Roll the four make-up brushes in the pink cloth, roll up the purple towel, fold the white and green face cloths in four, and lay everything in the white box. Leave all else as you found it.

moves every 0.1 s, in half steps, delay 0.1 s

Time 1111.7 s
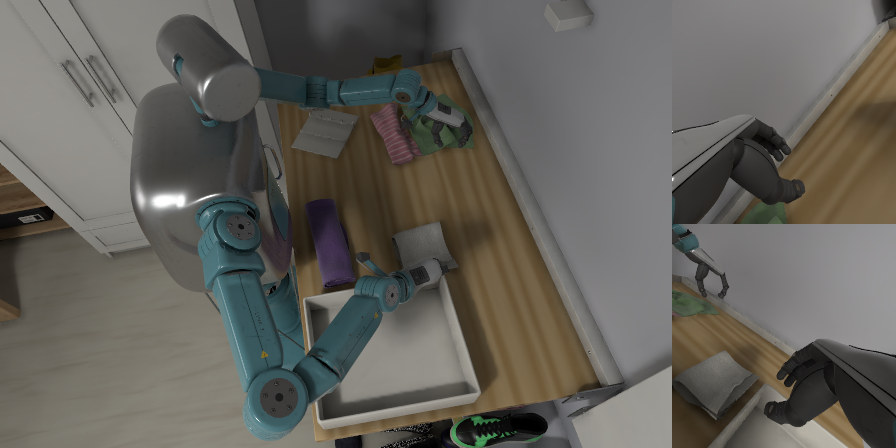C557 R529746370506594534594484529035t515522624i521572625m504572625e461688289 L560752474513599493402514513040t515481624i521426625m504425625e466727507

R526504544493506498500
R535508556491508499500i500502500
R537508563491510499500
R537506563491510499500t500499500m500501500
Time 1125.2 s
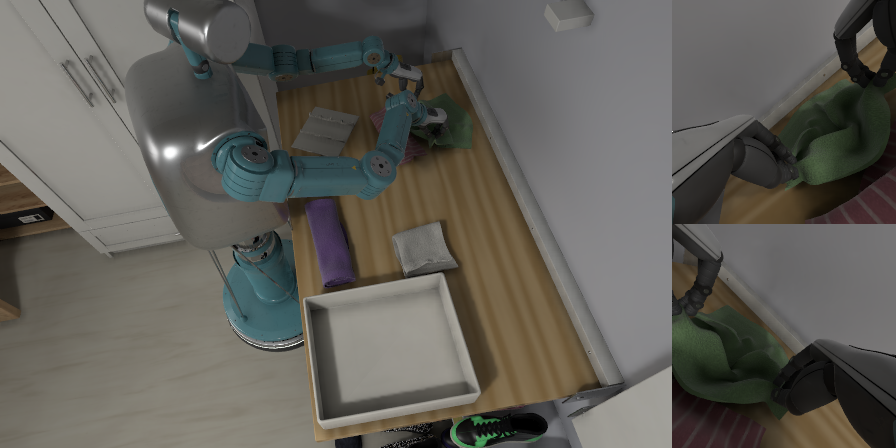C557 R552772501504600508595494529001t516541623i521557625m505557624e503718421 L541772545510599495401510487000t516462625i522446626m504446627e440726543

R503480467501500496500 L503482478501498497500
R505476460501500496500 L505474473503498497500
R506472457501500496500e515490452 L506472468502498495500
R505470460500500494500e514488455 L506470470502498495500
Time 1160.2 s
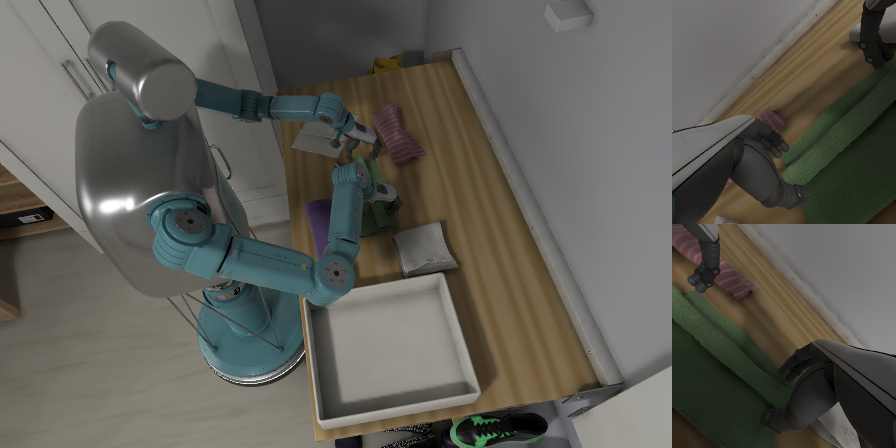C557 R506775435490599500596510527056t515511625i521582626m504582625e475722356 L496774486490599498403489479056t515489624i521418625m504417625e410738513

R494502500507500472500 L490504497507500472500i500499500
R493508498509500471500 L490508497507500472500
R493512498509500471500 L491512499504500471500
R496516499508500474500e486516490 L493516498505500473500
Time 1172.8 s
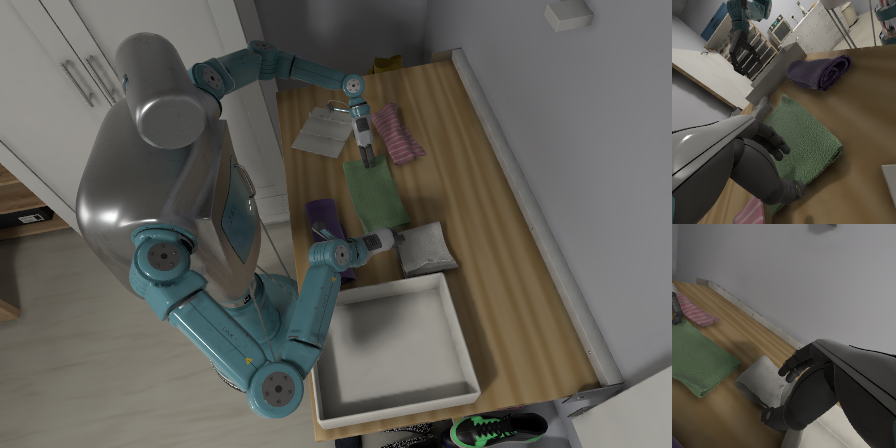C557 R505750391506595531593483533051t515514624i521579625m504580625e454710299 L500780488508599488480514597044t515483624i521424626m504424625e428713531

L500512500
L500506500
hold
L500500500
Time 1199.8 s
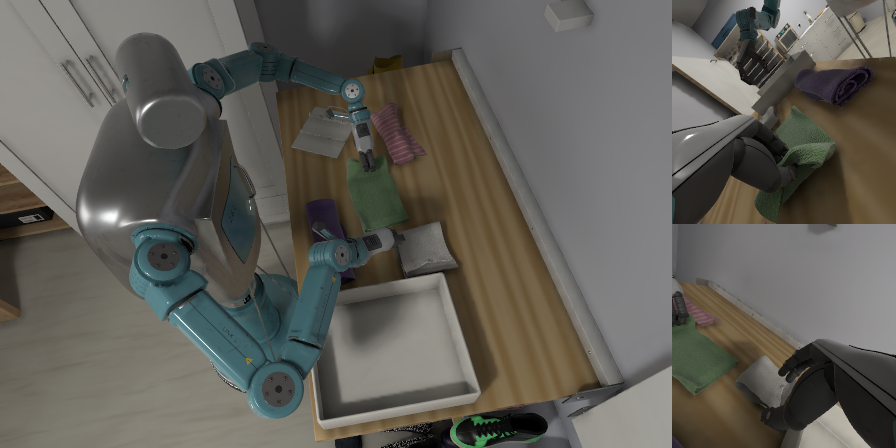C557 R505749391506595531593483533051t515514624i521579625m504580625e454710299 L500774476509598482480520596007t516462623i521440625m504439624e430713531

L505482477506500500500t500492497
L503484480505500502500
L503488484505500502500
L502492489
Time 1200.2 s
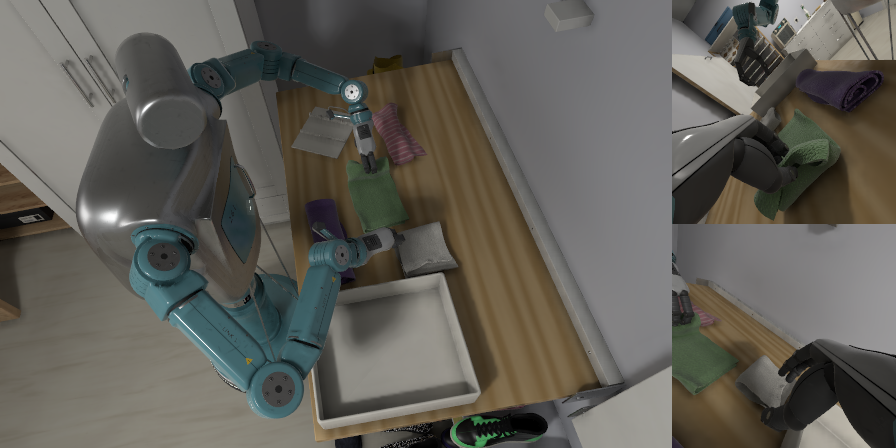C557 R505749391506595531593483533051t515514624i521579625m504580625e454710299 L501770472508599486480515597007t516462623i521440625m504439624e432712531

hold
hold
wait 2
L501496496503500501500
L500492489504500501500
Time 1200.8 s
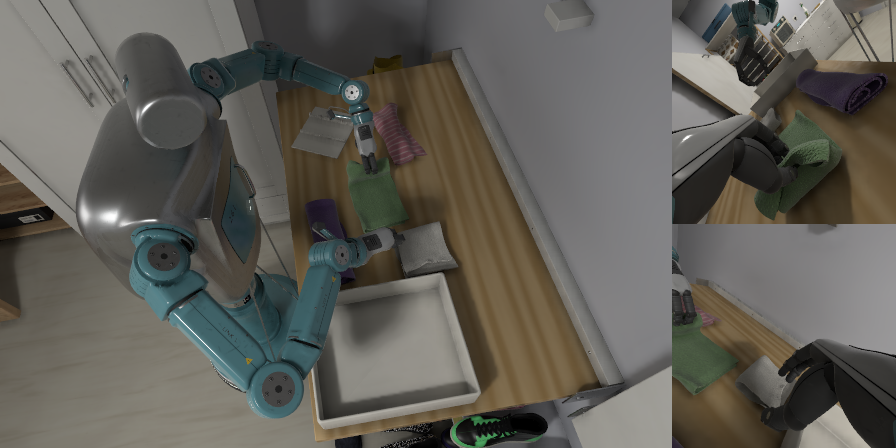C557 R505749391506595532593483533051t515514624i521579625m504580625e454710299 L501769471508599487480514597007t516462623i521440625m504439624e432712530

L502488482507500502500
L502488476509500501500
L503490473511500502500
L503492473511500502500
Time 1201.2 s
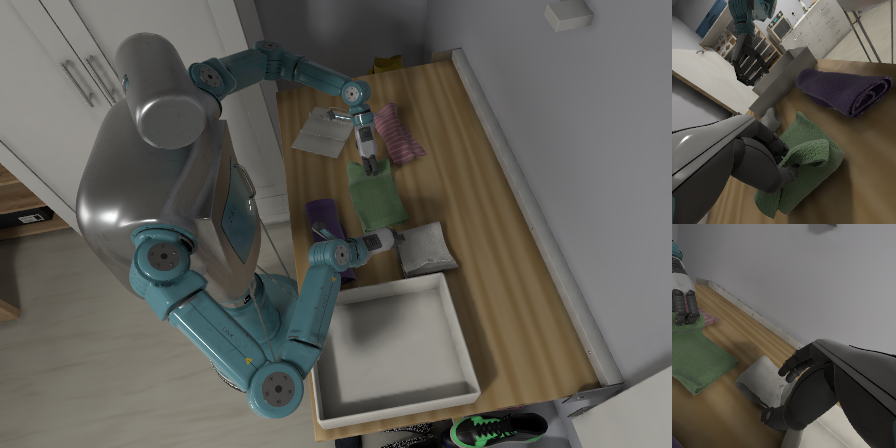C557 R505749391506595531593483533051t515514624i521579625m504580625e454710299 L501767467507600494479507598007t516462623i521440625m504439624e435712529

L506492475511500502500
L505496473511500502500
L505498473511498502500
L505500473511498502500e526498484
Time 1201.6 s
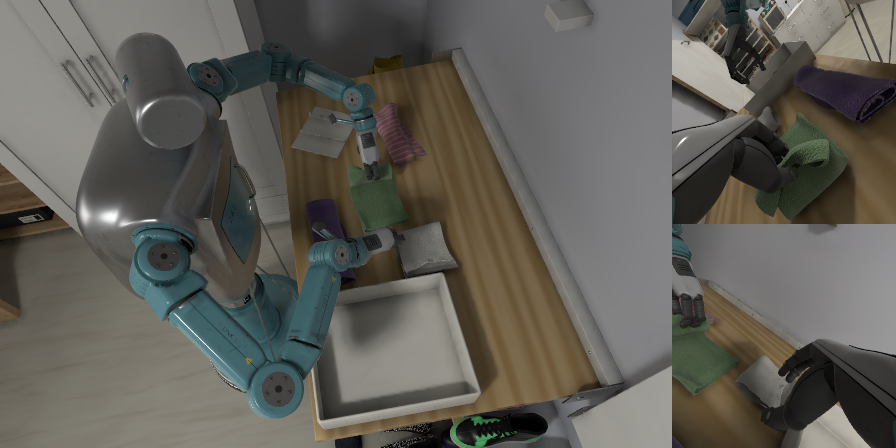C557 R505749391506595531593483533051t515514624i521579625m504580625e454710299 L502766462505600501479500598007t516462623i521441625m504439624e440712526

L505504473511500502500
L505504473513500502500
L505508473514500503500
L505508473514498503500
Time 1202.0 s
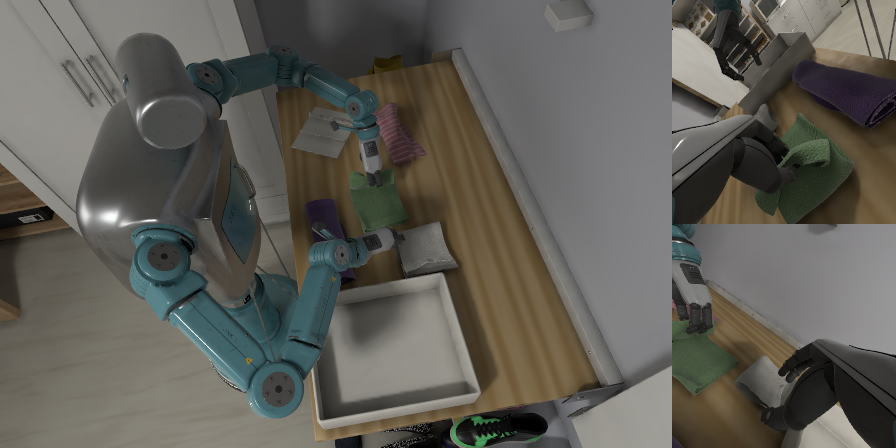C557 R505749391506595531593483533051t515514624i521579625m504580625e454710299 L503767457503599510479491597007t516462623i521441625m504439624e446713521

L503510473513498502500
L504512475513500502500
L505514477513500502500
L505516479514500503500
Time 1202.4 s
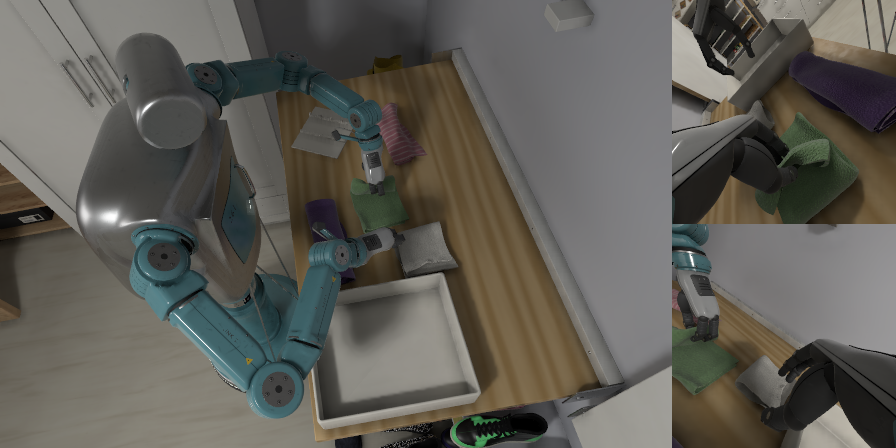C557 R505749391506595531593483533051t515514624i521579625m504580625e454710299 L504769452501598520478481596007t516462623i521441624m504439624e452714516

L502514482511500502500
L502510487507500502500
hold
hold
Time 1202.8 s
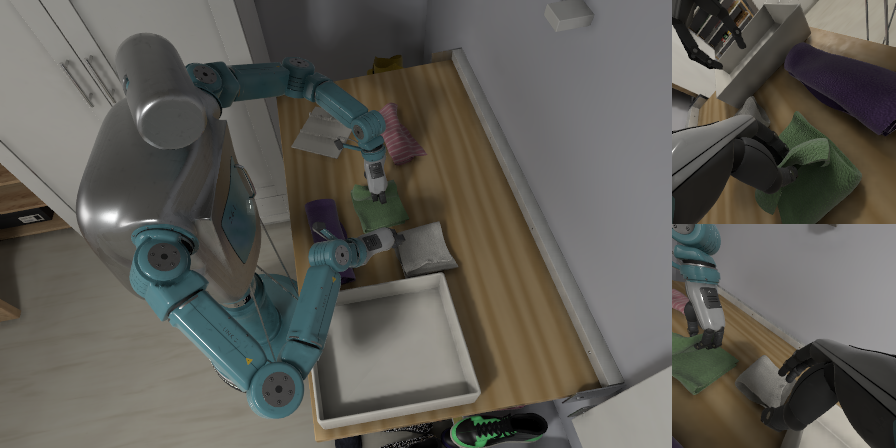C557 R505749391506595531593483533051t515514624i521579625m504580625e454710299 L505772449500596526479474594007t515462623i521441624m504439624e455715512

L500500500
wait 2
L501502497502498499500
L502504495
L505504490503498501500
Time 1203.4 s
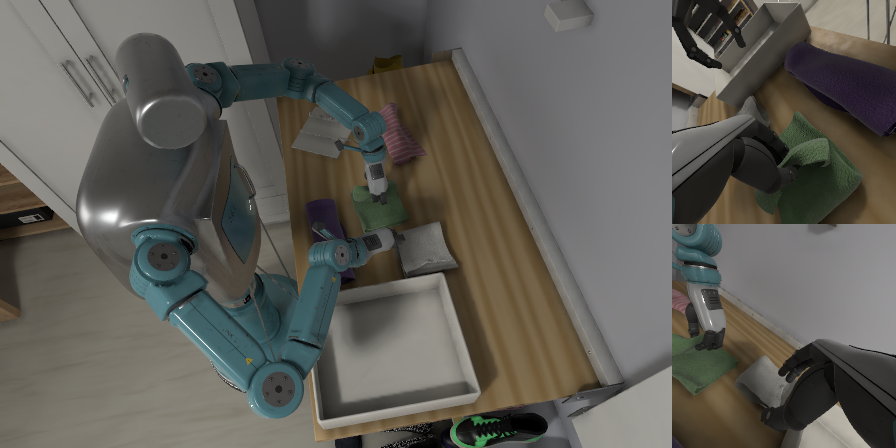C557 R505749391506595531593483533051t515514624i521579625m504580625e454710299 L505772448500596527478473594007t515462623i521441624m504439624e455715511

L506504487505498502500
L508506487
L508506487504498501500
L506506487506498500500
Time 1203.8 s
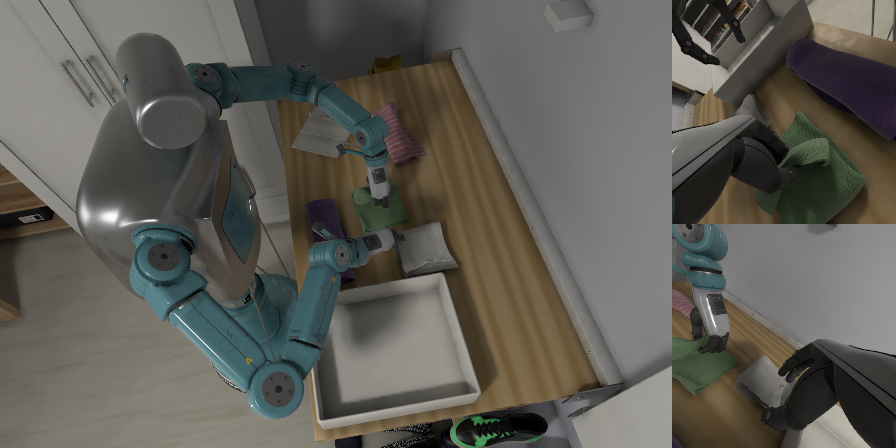C557 R505750391506595531593483533051t515514624i521579625m504580625e454710299 L506773446498595530477470593007t515462623i521441624m504439624e458716507

L506506487506498500500
L506508487507498502500
L506508487507498502500
L504506488504498501500
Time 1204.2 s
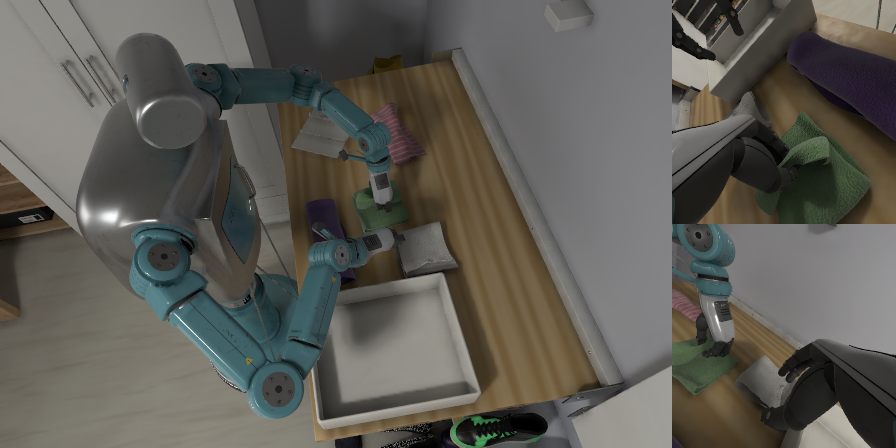C557 R505749391506595531593483533051t515514624i521579625m504580625e454710299 L507774444497594534476466591007t515462623i521441624m504439624e460716503

L504506492504498501500
hold
hold
hold
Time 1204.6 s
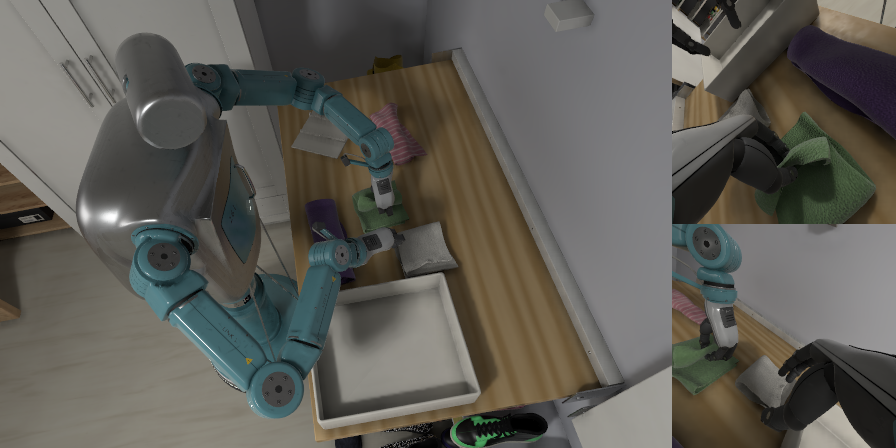C557 R505749391506595532593483533051t515514624i521579625m504580625e454710299 L508775442496593536475464590007t515462623i521441624m504439624e461716501

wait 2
L501500497
L501502497498500501500
L501502497t501492498
L501502497496500499500t501494498i500504499m501502500
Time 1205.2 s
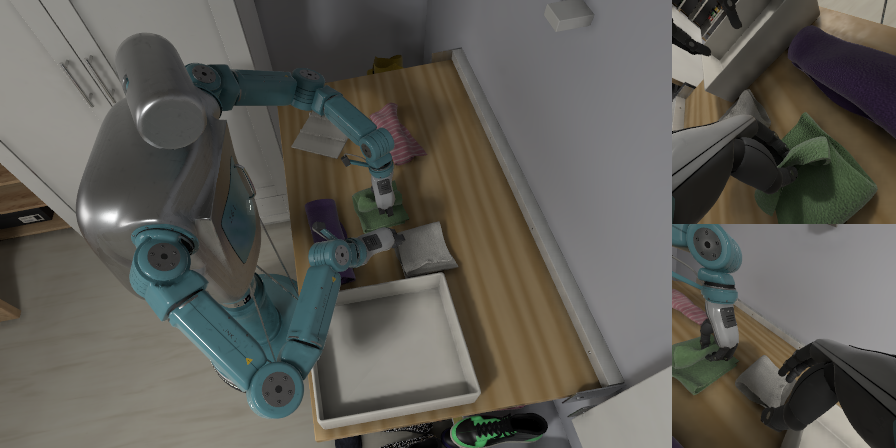C557 R505749391506595532593483533051t515514624i521579625m504580625e454710299 L508776442496593536475465590007t515462623i521441624m504439624e461717501

L501502496495500498500
L501502496493500498500t500497499i500502499m500501500
L501500497493500498500t500503500i500499500m500498500
L501500497493500498500t500509501i500494501m500495501
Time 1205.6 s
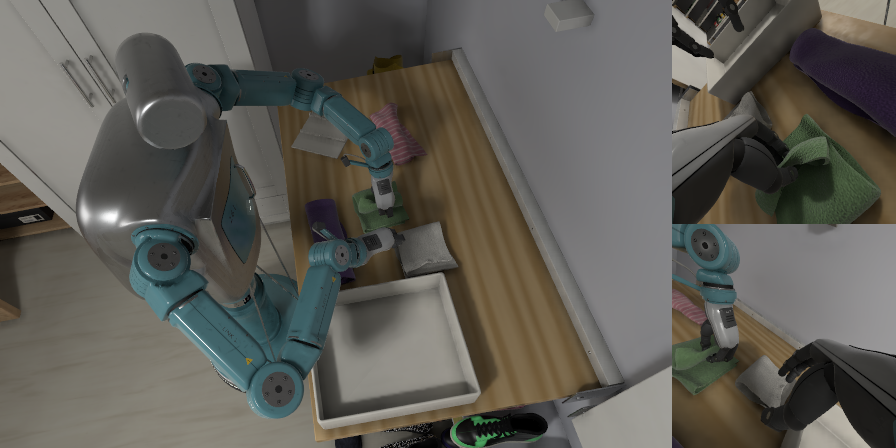C557 R505749391506595532593483533051t515514624i521579625m504580625e454710299 L509776441497595531475470592010t515464623i521439625m504438625e460717502

L501500497491502499500i500496501m500497501
L501502496490502497500t500511501i500493500m500495500
L501502496490500497500t500504501i500497500m500498500
L500500494489500498500t500506500i500494500m500494500
